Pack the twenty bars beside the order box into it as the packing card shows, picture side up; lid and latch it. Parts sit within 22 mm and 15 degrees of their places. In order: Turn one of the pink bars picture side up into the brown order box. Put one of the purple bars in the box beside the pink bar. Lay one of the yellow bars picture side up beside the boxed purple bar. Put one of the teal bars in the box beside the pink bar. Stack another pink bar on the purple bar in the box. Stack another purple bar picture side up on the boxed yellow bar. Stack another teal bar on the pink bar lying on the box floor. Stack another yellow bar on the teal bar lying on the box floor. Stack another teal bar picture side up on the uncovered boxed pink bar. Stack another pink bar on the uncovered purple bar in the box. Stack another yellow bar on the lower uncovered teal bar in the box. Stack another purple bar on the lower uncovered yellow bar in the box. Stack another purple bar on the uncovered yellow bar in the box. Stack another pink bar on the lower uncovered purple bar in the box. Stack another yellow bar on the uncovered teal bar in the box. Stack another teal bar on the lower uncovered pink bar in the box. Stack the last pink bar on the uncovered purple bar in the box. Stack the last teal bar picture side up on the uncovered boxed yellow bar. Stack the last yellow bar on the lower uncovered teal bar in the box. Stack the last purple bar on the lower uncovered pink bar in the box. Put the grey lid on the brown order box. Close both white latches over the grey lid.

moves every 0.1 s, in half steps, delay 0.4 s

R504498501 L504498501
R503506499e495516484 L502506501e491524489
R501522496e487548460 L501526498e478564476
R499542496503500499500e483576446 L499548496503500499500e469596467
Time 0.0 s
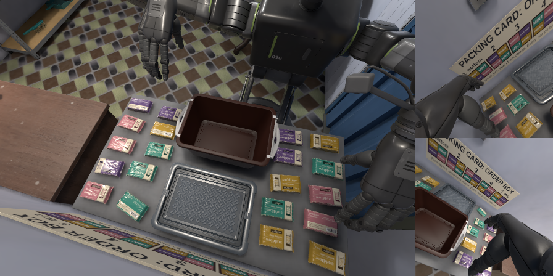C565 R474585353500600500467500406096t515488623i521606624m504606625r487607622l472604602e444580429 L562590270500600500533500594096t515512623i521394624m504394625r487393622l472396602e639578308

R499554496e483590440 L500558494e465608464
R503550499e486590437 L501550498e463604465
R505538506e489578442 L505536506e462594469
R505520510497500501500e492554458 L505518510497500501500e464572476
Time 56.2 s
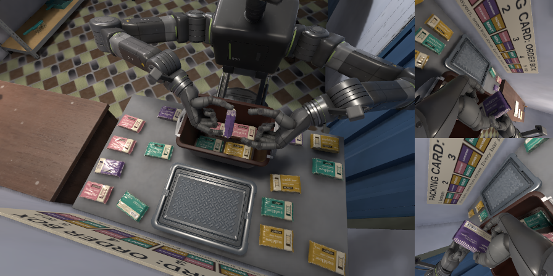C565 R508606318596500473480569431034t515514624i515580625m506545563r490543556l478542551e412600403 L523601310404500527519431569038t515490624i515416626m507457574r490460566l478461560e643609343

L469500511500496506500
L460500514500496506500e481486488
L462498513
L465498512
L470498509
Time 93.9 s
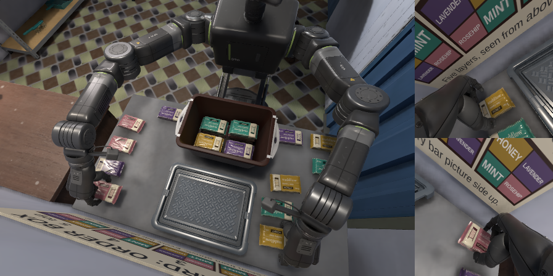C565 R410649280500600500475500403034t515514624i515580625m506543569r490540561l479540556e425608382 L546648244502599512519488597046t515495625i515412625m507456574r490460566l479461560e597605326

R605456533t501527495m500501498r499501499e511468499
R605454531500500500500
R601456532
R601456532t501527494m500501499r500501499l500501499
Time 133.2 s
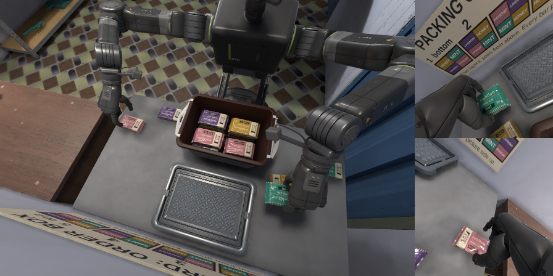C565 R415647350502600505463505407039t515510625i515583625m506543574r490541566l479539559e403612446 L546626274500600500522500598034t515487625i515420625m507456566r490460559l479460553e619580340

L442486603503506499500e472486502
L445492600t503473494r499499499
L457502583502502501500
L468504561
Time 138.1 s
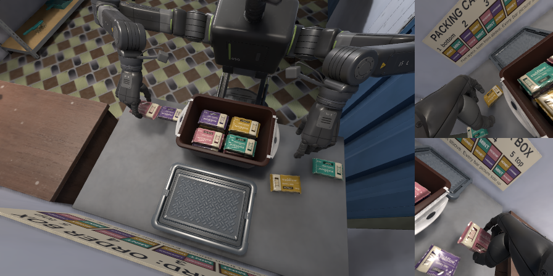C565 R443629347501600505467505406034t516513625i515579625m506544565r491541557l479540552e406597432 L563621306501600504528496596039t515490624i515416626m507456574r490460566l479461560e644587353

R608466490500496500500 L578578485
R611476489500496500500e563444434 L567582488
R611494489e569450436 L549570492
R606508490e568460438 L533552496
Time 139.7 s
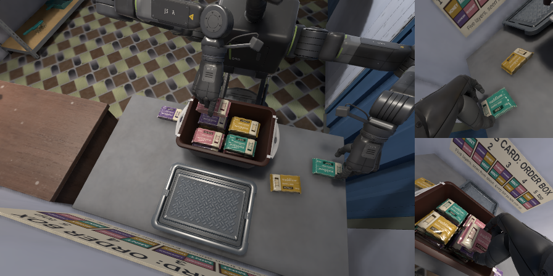C565 R500619340500600505473505404035t515513625i515579625m506545563r490542556l478541551e434570395 L601648298502600505527494596039t515490624i515416626m507456574r490460566l479461560e665612370

hold
hold
R499498502
Rt500527495r500501499
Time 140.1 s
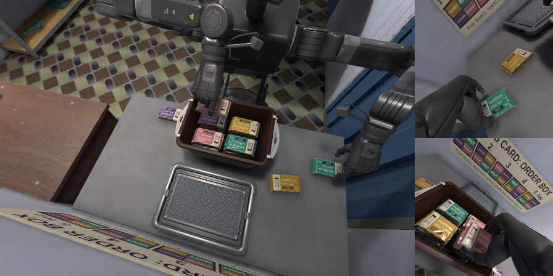C565 R500619340500600505473505404035t515513625i515579625m506545563r490542556l478541551e434570396 L600648298502600505527495596039t515490624i515416626m507456574r490460566l479461560e665612370

R497506501 L497504503t500505500i500495500
R498524499 L496516505
R499542497 L496530505
R499556497502500501500 L497538503
R498556499 L497540503
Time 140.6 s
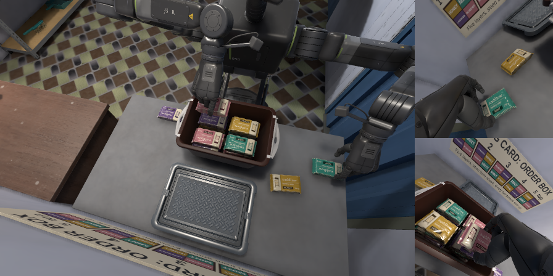C565 R500619340500600505473505404035t514513625i515579625m506545563r490542556l478541551e434570396 L600648298502600505527495596039t515490624i515416626m507456574r490460566l479461560e665612370

R499546502e500514487 L499534504
R499528504e499506496 L499522504
R499512504 L499508502
hold
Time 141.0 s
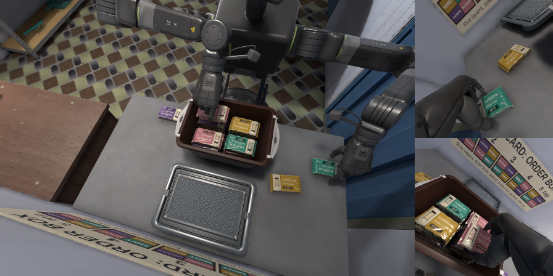C565 R500628339500600506473506404035t514513625i515579625m506545563r490543556l478541551e434573393 L599654298502600505527494596046t515495625i515412626m507456574r490460566l479461560e665613370

hold
hold
hold
hold
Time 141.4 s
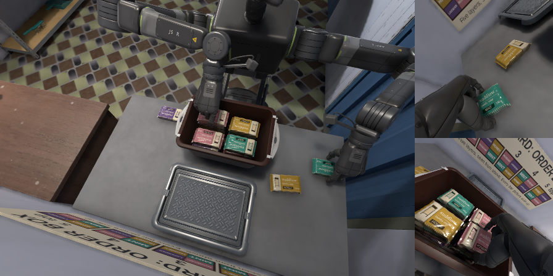C565 R500634339500600506473506404035t514513625i515579625m506545563r490543556l478541551e433575392 L599659298502600505527495596046t515495624i515412626m507456574r490460566l479461560e665615371

R499498502t503527495
hold
R497498501
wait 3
Rt501515498i502485498 L499498504t500495500i500503500
R499496502t500501500i500499500 L499500502t500490500i500509500
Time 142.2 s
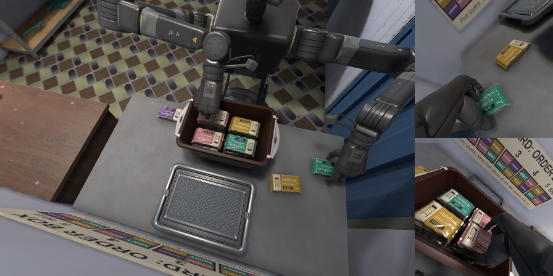C565 R500634339500600506473506404035t515513625i515579625m506545563r490543556l478541551e433575391 L600659298502600505527495596046t515495624i515412626m507456574r490460566l479461560e665615371

R499494502t500499500i500501500 L499500502t500489500i500510500
R499490502t500499500i500501500 L499500502t500491500i500510500
R494474505t500499500i500501500 Lt501496500i501504500l500500499
R484456510t500498500i500502500 L499496504t502486498i502514498m500500497r500499498l500500497
R455444521t500499500m500500501r500500501l500500501 L499476504t502476496i503523496r500500497l501500497
R428442536501500498500m500499505r500500503l500499503 L495448503t501476496i502524496m500500497r500500497
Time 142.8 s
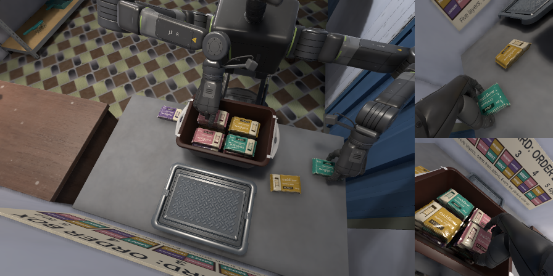C565 R500634339500600506473506404037t515511625i515581625m506545563r490543556l478541551e433575391 L600659298502600505527495596036t515488625i515418626m507456574r490460566l479461560e665615371

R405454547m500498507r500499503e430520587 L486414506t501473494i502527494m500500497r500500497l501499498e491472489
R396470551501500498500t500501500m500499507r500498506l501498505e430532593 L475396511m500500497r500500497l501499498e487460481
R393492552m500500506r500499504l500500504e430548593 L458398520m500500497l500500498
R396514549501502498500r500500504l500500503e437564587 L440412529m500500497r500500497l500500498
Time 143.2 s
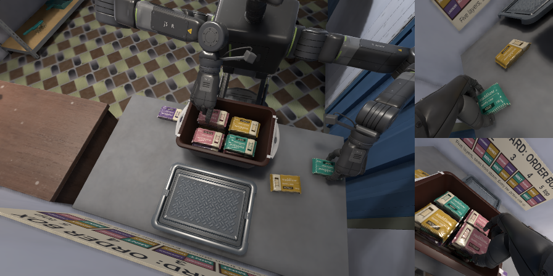C565 R498628340500600506473506404040t515509625i515583625m506545563r490543556l478541551e430574396 L600659298502600505527494596035t515487625i515419626m507456572r490460564l478461558e665615371

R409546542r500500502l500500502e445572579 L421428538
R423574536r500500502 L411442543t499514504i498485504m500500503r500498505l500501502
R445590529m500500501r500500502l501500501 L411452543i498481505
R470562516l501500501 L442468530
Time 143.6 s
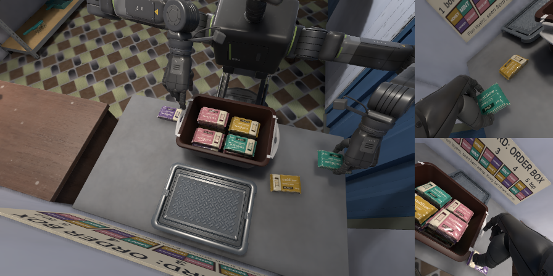C565 R476620350502600506473506404039t515510625i515583625m506543572r490541562l478540556e416581415 L595640300501600505527495596034t515486624i514420625m507456568r490460561l479460555e663608368

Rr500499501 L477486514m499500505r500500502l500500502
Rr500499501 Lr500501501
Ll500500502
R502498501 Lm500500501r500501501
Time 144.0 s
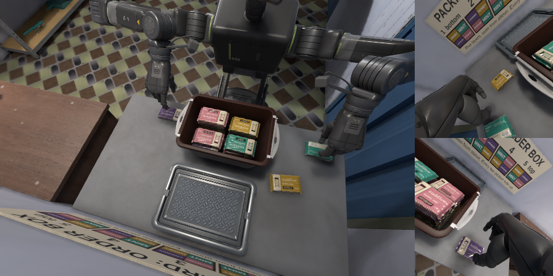C565 R460633357502600506472507404039t515510625i515583625m506543574r490541565l478540558e406596429 L578628308502600505527495596017t515475624i515430625m507456569r490459563l478461556e655597360

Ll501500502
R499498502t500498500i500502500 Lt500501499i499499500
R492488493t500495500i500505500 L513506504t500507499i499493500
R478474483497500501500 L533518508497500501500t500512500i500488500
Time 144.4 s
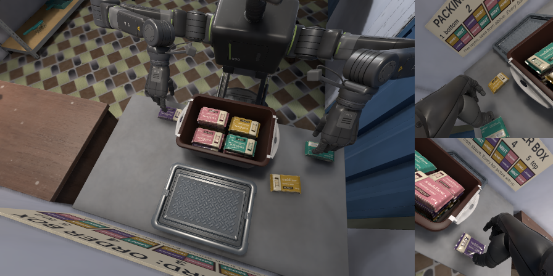C565 R459637358502600506472507404039t515510625i515583625m506543574r490540566l479539559e406598431 L575626309502600505527495596025t515481625i515426625m506456574r490459565l478461558e653595358

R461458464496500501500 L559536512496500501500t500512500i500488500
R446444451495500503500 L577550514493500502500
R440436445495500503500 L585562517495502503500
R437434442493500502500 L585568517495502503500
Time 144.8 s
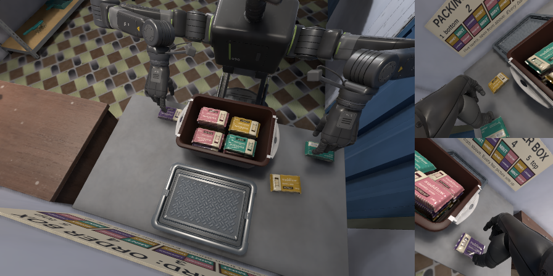C565 R459636357502600506472507404042t515508625i515586625m506543574r490540566l479539559e406598431 L576627310502600505527495596028t515483624i515423625m506457574r490460566l479461559e654595359

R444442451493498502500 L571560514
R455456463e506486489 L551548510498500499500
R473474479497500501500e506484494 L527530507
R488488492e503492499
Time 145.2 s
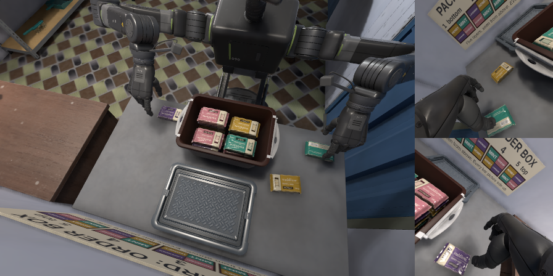C565 R449626348501600504472504404046t515505625i515588625m506543574r490540566l479539559e406597430 L590636312500600502527498596045t515494624i515412625m506457574r490460566l479461559e664609370

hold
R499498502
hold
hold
